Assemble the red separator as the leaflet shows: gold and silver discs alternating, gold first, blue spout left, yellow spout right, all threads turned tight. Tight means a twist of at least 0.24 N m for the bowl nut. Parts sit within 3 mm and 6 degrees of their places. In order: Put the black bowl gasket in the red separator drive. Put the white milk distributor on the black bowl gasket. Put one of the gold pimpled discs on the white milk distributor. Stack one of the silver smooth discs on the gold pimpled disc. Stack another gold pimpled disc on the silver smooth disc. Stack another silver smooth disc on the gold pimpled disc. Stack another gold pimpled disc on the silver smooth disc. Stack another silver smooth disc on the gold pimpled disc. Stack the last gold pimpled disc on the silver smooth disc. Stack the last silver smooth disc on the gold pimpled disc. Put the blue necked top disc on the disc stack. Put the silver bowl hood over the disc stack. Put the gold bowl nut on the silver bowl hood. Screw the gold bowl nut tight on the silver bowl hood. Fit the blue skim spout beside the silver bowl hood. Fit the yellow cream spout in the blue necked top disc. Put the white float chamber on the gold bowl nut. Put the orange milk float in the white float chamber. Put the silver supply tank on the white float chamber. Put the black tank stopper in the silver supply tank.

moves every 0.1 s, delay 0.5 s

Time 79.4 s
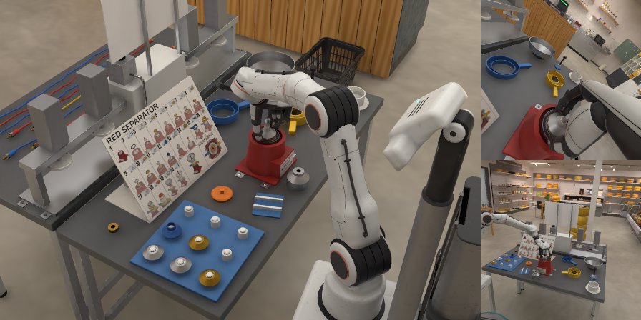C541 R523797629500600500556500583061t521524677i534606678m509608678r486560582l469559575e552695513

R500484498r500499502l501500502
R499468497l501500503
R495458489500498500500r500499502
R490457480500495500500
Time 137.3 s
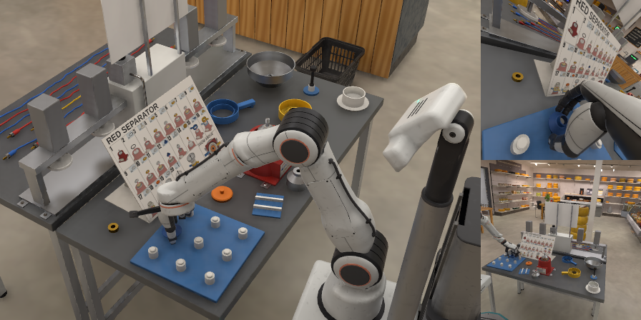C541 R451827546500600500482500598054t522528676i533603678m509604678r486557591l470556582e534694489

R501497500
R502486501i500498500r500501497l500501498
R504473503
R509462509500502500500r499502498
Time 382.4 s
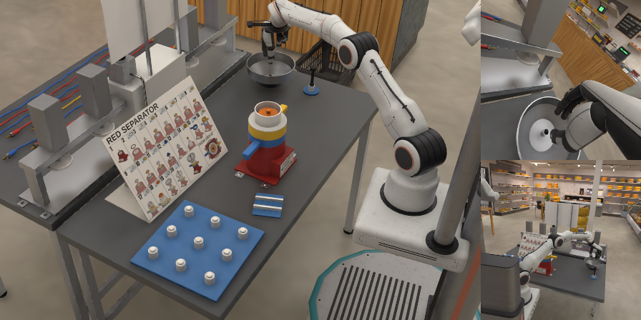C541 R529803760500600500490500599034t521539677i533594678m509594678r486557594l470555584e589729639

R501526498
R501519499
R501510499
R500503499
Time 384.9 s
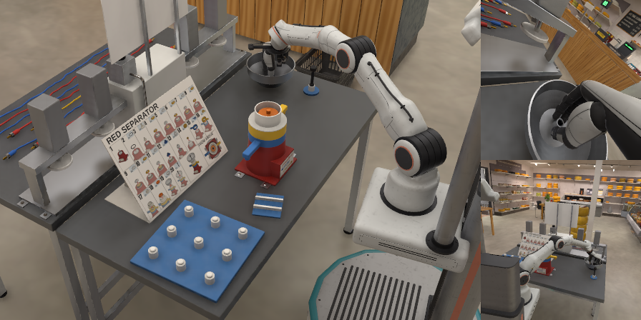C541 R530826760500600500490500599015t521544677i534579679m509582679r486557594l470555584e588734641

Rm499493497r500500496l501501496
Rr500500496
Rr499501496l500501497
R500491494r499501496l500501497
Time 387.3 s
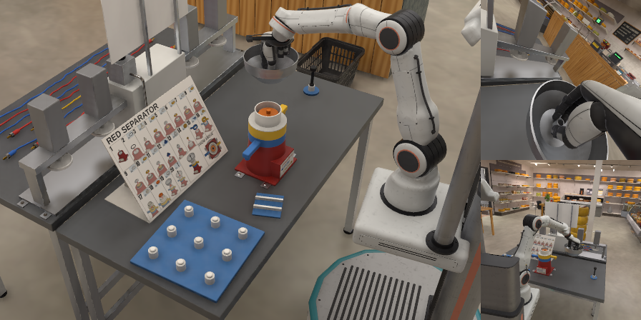C541 R527782697500600502487498599011t522548676i534577678m509582678r485561580l469560572e607690595

R498477453498499500500
R497479452
R496481451
R497484449498499499500t499514496i499495498m500490495
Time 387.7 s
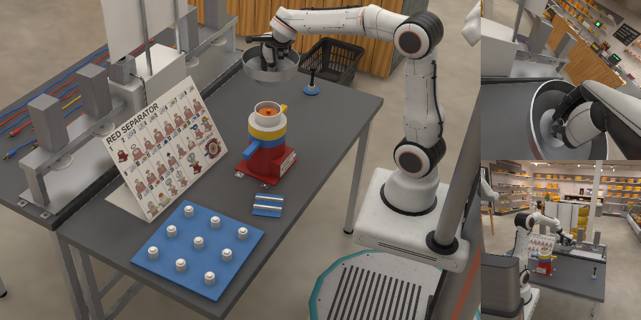C541 R526772677500600502485498599011t522548676i534577678m509582678r485561580l469560572e616686583

R497487449499498499500
R497490454
R498494464498499500500
R498497476
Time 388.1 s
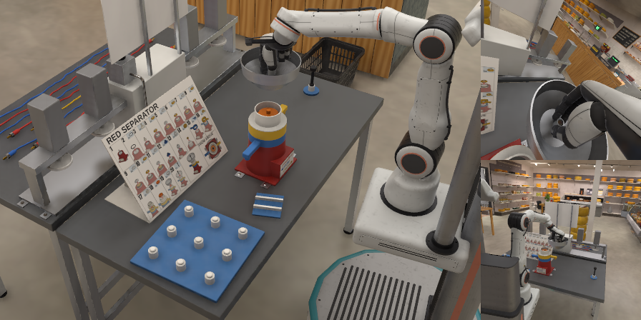C541 R525763656499600502484498599011t522548676i534577678m509582678r485561580l469560572e625684575

R499498489
hold
hold
hold
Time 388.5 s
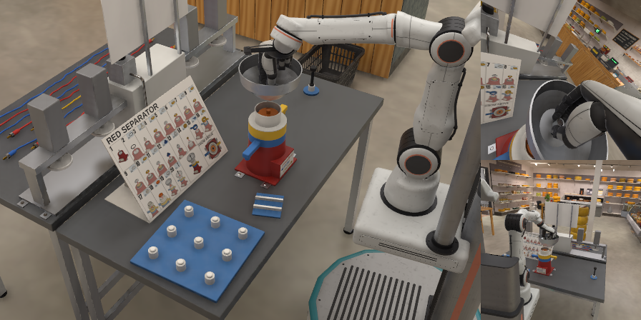C541 R524758635500600502482498598011t522547676i534577678m509582678r485561580l469560572e632684572

hold
hold
hold
hold
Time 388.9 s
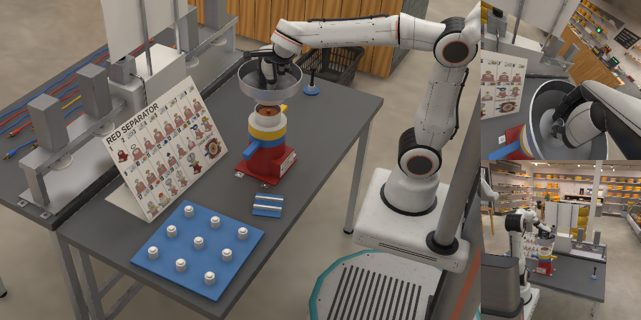C541 R523757628500600501482499598011t522547676i534577678m509582678r485561580l469560572e634684572

hold
R500499501
hold
R501499501
hold
R501499500
R501501500
R501508500
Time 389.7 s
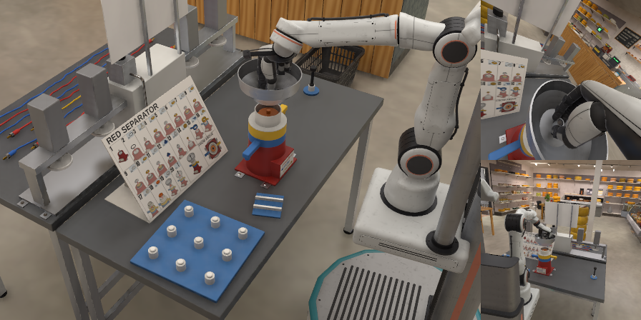C541 R523757628500600500482500598011t522547676i534577678m509582678r485561580l469560572e633684572

R500515500
R500518500
R501516500t498514496i499496499m499489495
R501509500
hold
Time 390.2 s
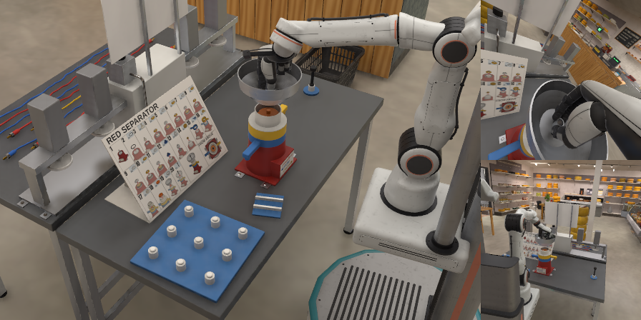C541 R523758629500600500482500598011t522547676i534577678m509582678r485561580l469560572e633684572

hold
hold
R501500500
R501502501
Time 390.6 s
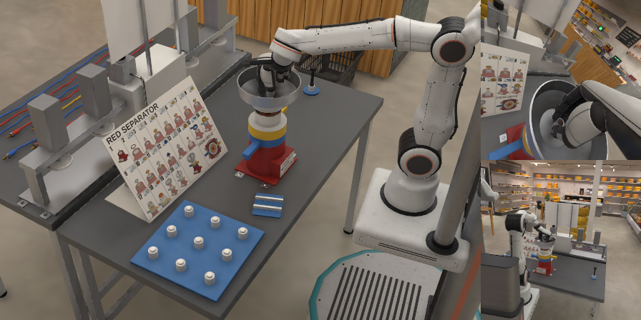C541 R523765629500600500482500598011t522547676i534577678m509582678r485561580l469560572e632684572

R501503501
R501503500
R501503500
R501504500
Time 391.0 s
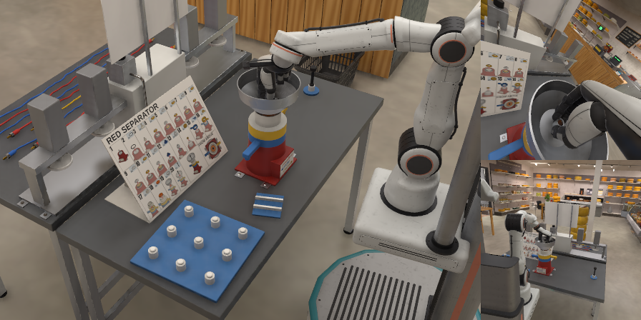C541 R523766629500600500482500598011t521547676i534577678m509582678r485561580l469560572e632684572

R501504500
R501504500
R501502500
R501499500
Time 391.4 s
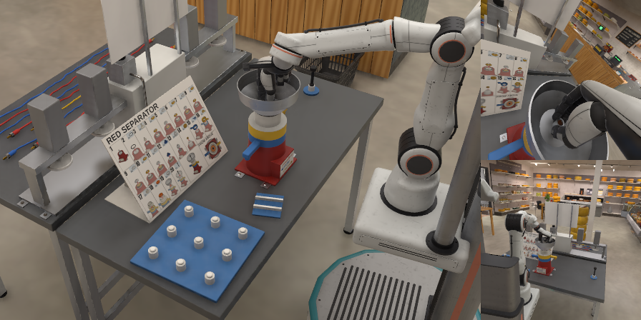C541 R523768629500600500482500598011t521547676i534577678m509582678r485561580l469560572e632684572

hold
hold
hold
hold
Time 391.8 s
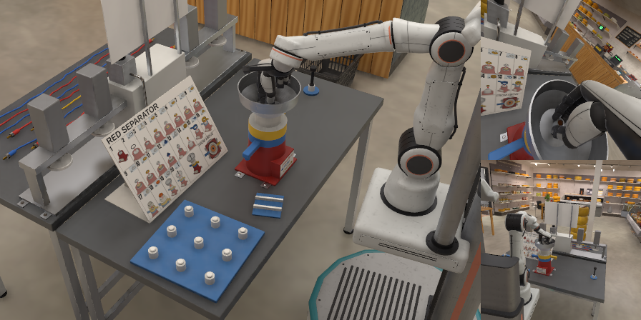C541 R523770629500600500482500598011t521547676i534577678m509581678r485561580l469560572e631684572

hold
Rt499511497i499497499m500492496
Rt499504499i500499500m500497499
Rt500499500i500501500m500501500
Rt500499500i500501500m500501500
Rt500498500i500502500m500502500
Rt500498500i500503500m500502500
Rt500495500i500508500m500506500r500499502l500499502
Rt500490499i499518499m500512499r500498506
Rt500489500i500517500m500513500r500498505l501497507
Rt500494500m500509500r500498509l502496506
Rl501498507
Rt500501500r500499507l501499505
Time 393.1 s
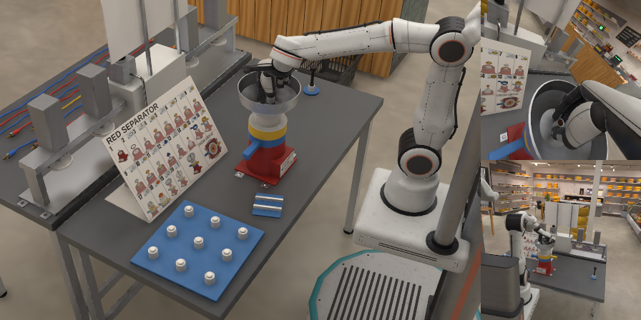C541 R523769629500600500482500598016t521544677i534580678m509584678r485561580l469560572e631684572

Rr500500503l500501504
Rr500500502l501500503
R500497500r500500501
R501484500
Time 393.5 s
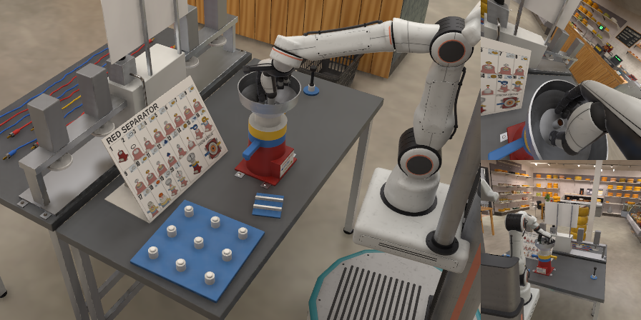C541 R523769629500600500482500598042t521534676i534598678m509598678r485558586l469556578e631684572

R501469500
R501457501
R502453503
R506459512500502499500
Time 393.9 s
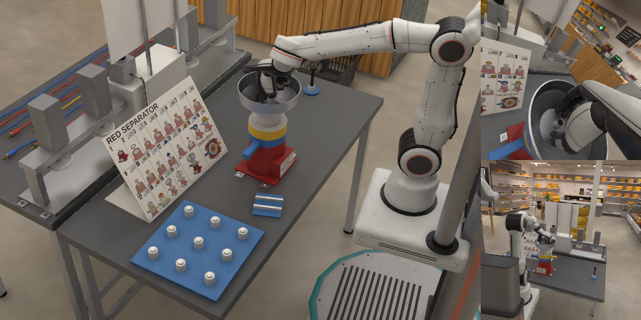C541 R523769629500600500482500598042t521535676i534598678m509599678r486557593l469556584e631684572

R510469524500505499500
R515481537499507500500
R519490545500508500500
R522498549501509500500
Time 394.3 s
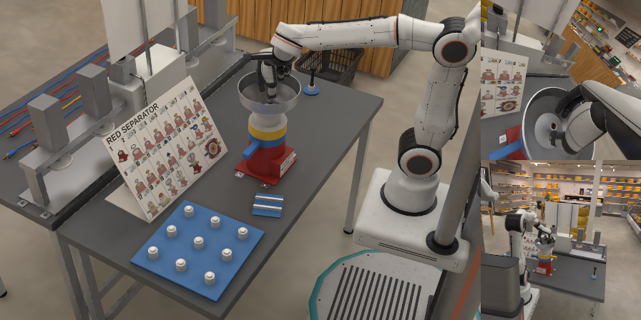C541 R523758629500600500482500598042t521535677i534598678m509599678r486557594l470555585e633684572

R521503548501509500500
R521508548501509499500
R521512548501509499500
R520515546501509500500
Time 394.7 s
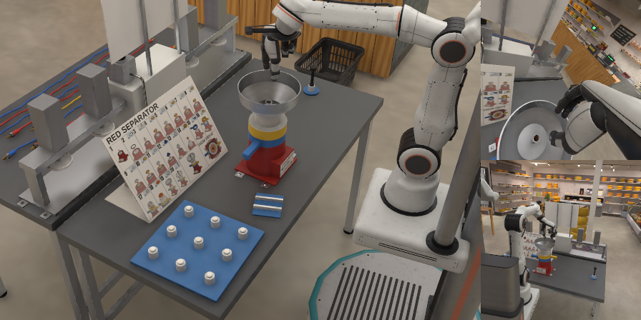C541 R527744638500600500488500599042t521535677i534598678m509599678r486557594l470555585e632684572

R520519546502509500500
R519521545502508499500
R519522544502508499500
R519523543502508500500
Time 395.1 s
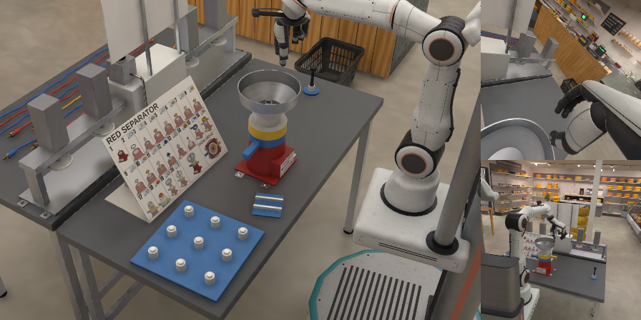C541 R536744659500600499501501600042t521535677i534598678m509599678r486557594l470555585e628684574

R519524543502508500500
R519525543501508500500
R518526543501509500500
R518527541502508500500
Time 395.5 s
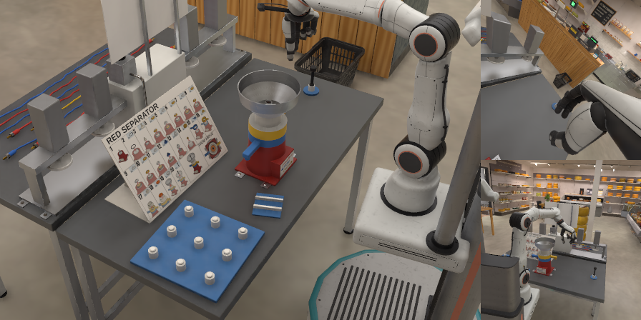C541 R544752680500600499514501599042t521535677i534598678m509599678r486557594l470555585e622685580

R518527541502508500500
R518528541502508500500
R517529540502508499500
R517530539502507499500
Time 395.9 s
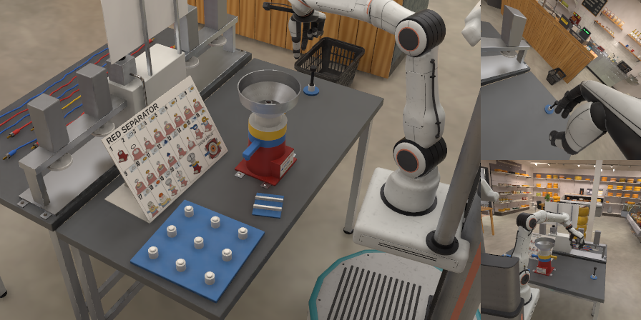C541 R552762699500600499526501597042t521535677i534598678m509599678r486557594l470555585e615687589

R517531539502507500500
R516532537502507500500
R515533535501507500500
R512530528501505500500
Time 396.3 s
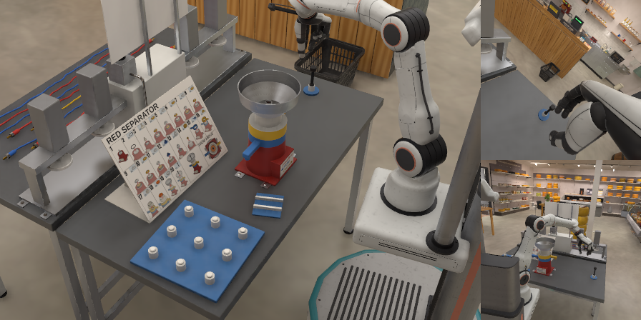C541 R560774717500600499538501593042t521535677i534598678m509599678r486557594l470555585e609692602

R509524519502504500500
R504512508
R501504502
hold
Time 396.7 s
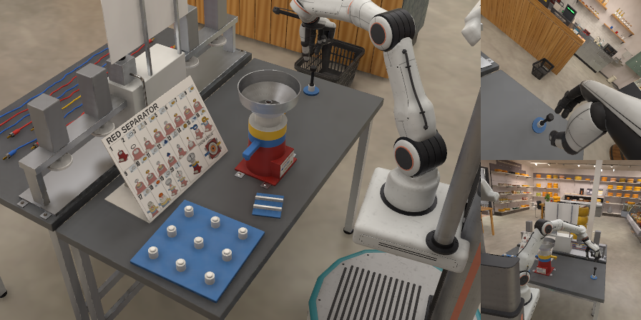C541 R567787735500600499547501588042t521535677i534598678m509599678r486557594l470555585e604700616

hold
R500499498
hold
hold
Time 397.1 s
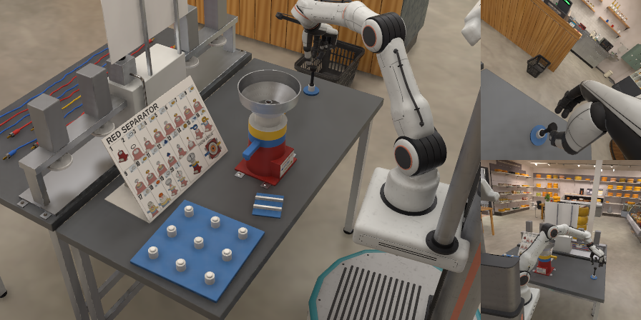C541 R571798744500600499553501585042t521535677i534598678m509599678r486557594l470555585e602706625

hold
hold
hold
R500498498
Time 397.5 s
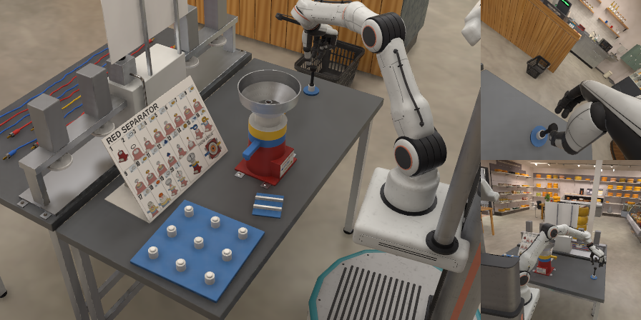C541 R571798744500600500553500585042t521535677i534598678m509599678r486557594l470555585e602706625

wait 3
R501510496
R500520494
R500521495
R500513497
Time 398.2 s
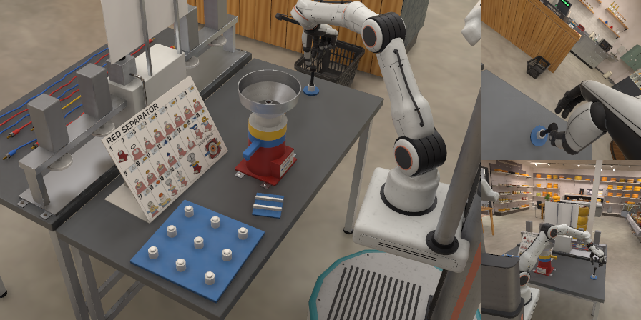C541 R571797744500600500553500585042t521535677i534598678m509599678r486557594l470555585e602706624

R501506499
hold
hold
hold
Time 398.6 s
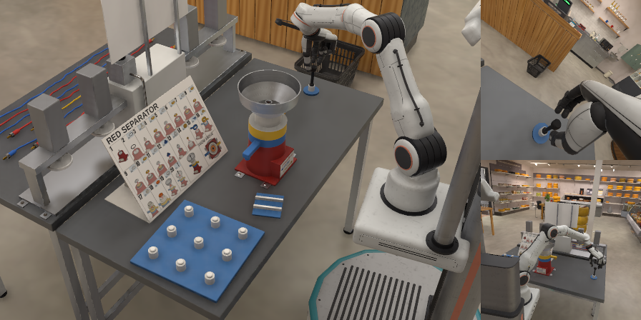C541 R571803742500600500553500585042t521535677i534598678m509599678r486557594l470555585e602707625

Rt500505500i500495500m500494500
hold
Ri500494500m500494500
Rt500504500i500494500m500494500
Ri500495500m500494500
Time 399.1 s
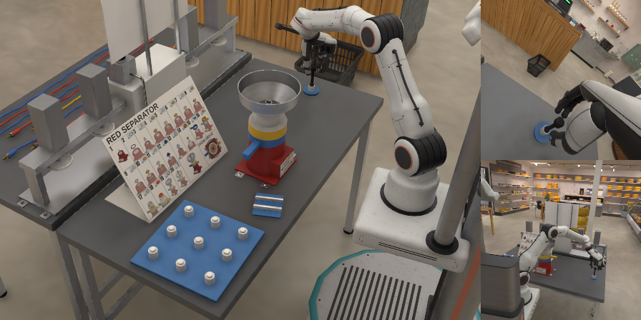C541 R571806742500600500553500585042t521535676i534598678m509599678r486557594l470555585e601707625

Rt500504500i500494500m500494500
Rt500504500i500494500m500494500
Rt500504500i500494500m500494500
Rt500499500i500494500m500499499
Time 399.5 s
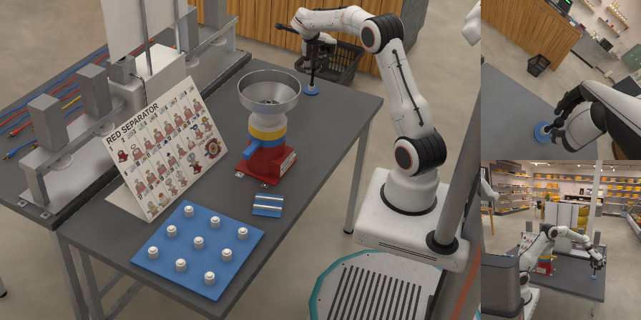C541 R571806742500600500553500585032t522539676i534593678m509592678r486557594l470555585e601707625

Ri500494500
Ri500494500
Rt500503500i499499500m500499500
Rt500508499i499499499m500497500r500500498l500500498
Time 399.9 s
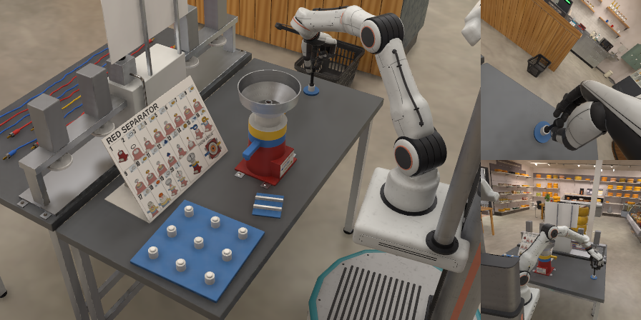C541 R571806742500600500553500585020t522543677i534585678m509585679r486557594l470555585e601707625

Rr500500496l501500496
Ri499497499m500497499r500500496
Ri499496498m500496498r500500496l501501496
Rt501507498r500500496l501501496
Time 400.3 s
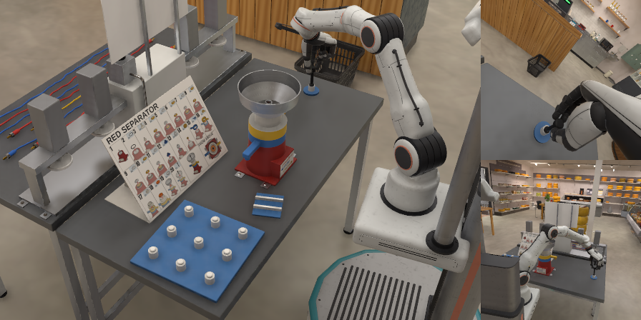C541 R571806742500600500553500585019t522541677i534579679m509585678r486557594l470555585e601707625

Rr500501496
Rr500501496l500501497
R500492498r500501496l500501497
R500481497
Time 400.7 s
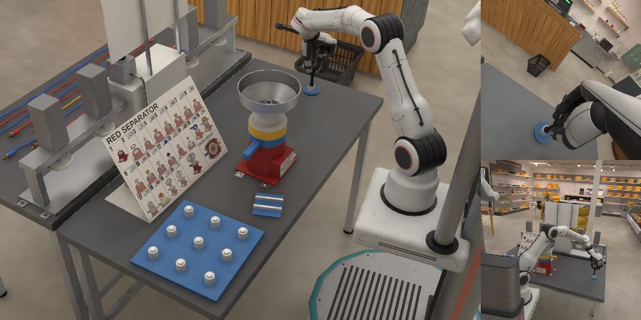C541 R571806742500600500553500585017t521544677i534580679m509585678r486557590l470555581e601707625

R499468495500499500500r500501497l500501497
R498459492t500507498
R495453488500498500500r499502498l500501498
R493450482500496500500r499502498l500501499
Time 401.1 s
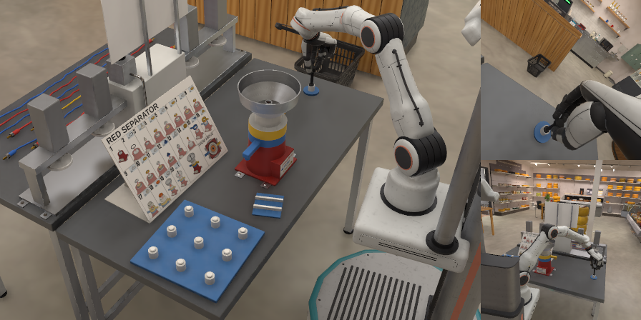C541 R571806742500600500553500585017t522544677i534580678m509584678r486558585l470557577e601707625

R491452476500495500500t501509498m499495498
R489455471499495500500t501510498i499496499r500502498
R487458468499495500500
R485461465499494500500i499495499
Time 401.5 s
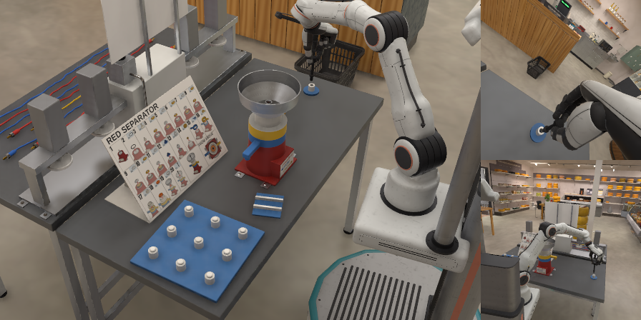C541 R570792740500600500552500586017t522544677i534580678m509584678r486559582l469558573e603704622

R485464463499493500500
R485466461499493500500
R484467459499493500500
R483468459499492500500
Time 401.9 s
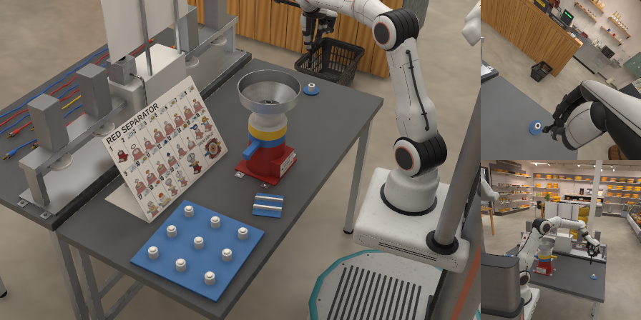C541 R565772730500600501545499589016t522544677i534580678m508584678r486561580l469559573e606696611

R483470458499492500500
R483471457498492500500
R482471457498492500500
R482472457499492500500
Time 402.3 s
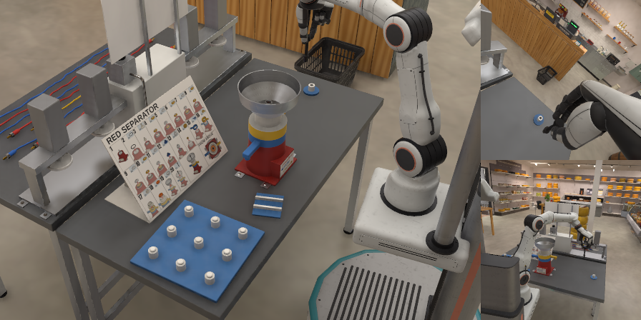C541 R559756713500600501536499593016t522544677i534580678m508584678r486561579l469559572e611690598

R482474456499492500500
R482474455498492500500
R482476456498492500500
R481477456498492500500
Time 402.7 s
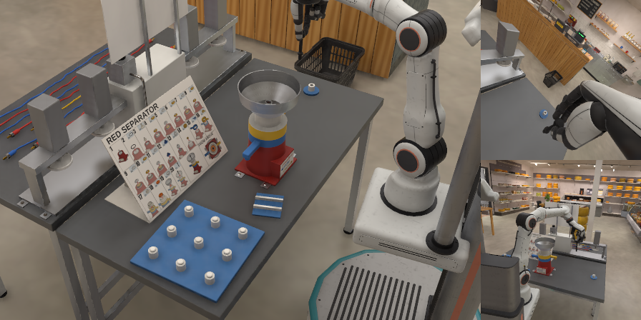C541 R551743695500600501525499597016t522544677i534580678m508584678r486561579l469559572e617686587

R480478454499491500500
R480481453499491501500
R480486453498491501500t500509497
R480490451498491500500
